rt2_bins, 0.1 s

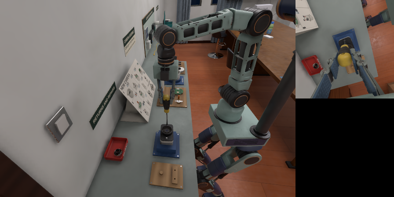R 398 104 295, -1 0 -100, -98 19 1, 31. Base. Camera 438 657 731, 7 -79 -61, -100 -3 -7

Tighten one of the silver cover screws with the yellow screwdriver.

0 129 128 128 127 128 84 255 128 128 128
